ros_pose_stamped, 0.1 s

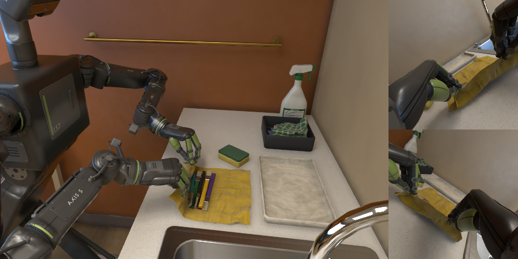R 451 -77 984, 40 33 -86, 84 24 49, 0, tips 13 40 125, 17 51 125, 4 49 125, -13 47 121, -28 49 109. L 461 64 972, 47 -27 -84, -83 18 -53, 0, tips 14 -43 124, 25 -49 125, 4 -51 125, -13 -47 122, -28 -49 109. Base. Camera 568 -702 1483, -12 88 -46, 99 13 0
right_pose: {position: {x: 0.4507, y: -0.0770, z: 0.9840}, orientation: {x: 0.558, y: 0.785, z: 0.260, w: 0.070}}
right_gripper: {position: 0.0000}
right_thumb: {thumb_x: 0.0127, thumb_y: 0.0402, thumb_z: 0.1251}
right_index: {index_x: 0.0175, index_y: 0.0508, index_z: 0.1254}
right_middle: {middle_x: 0.0036, middle_y: 0.0494, middle_z: 0.1253}
right_ring: {ring_x: -0.0127, ring_y: 0.0473, ring_z: 0.1212}
right_little: {little_x: -0.0280, little_y: 0.0492, little_z: 0.1092}
left_pose: {position: {x: 0.4613, y: 0.0637, z: 0.9725}, orientation: {x: -0.583, y: 0.762, z: -0.263, w: 0.108}}
left_gripper: {position: 0.0000}
left_thumb: {thumb_x: 0.0143, thumb_y: -0.0435, thumb_z: 0.1242}
left_index: {index_x: 0.0254, index_y: -0.0488, index_z: 0.1253}
left_middle: {middle_x: 0.0039, middle_y: -0.0505, middle_z: 0.1255}
left_ring: {ring_x: -0.0128, ring_y: -0.0473, ring_z: 0.1221}
left_little: {little_x: -0.0276, little_y: -0.0490, little_z: 0.1094}
base: {forward: 0.0000, left: 0.0000, turn_left: 0.000}

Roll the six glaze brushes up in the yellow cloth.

right_thumb: {thumb_x: 0.0178, thumb_y: 0.0664, thumb_z: 0.1142}
right_index: {index_x: 0.0194, index_y: 0.0359, index_z: 0.1196}
right_middle: {middle_x: 0.0045, middle_y: 0.0434, middle_z: 0.1224}
right_ring: {ring_x: -0.0127, ring_y: 0.0472, ring_z: 0.1212}
right_little: {little_x: -0.0275, little_y: 0.0498, little_z: 0.1092}
left_pose: {position: {x: 0.4641, y: 0.0629, z: 0.9768}, orientation: {x: -0.585, y: 0.763, z: -0.254, w: 0.100}}
left_thumb: {thumb_x: 0.0176, thumb_y: -0.0663, thumb_z: 0.1136}
left_index: {index_x: 0.0191, index_y: -0.0351, index_z: 0.1192}
left_middle: {middle_x: 0.0045, middle_y: -0.0432, middle_z: 0.1222}
left_ring: {ring_x: -0.0128, ring_y: -0.0472, ring_z: 0.1221}
left_little: {little_x: -0.0277, little_y: -0.0492, little_z: 0.1094}
base: {forward: -0.0001, left: 0.0000, turn_left: 0.000}
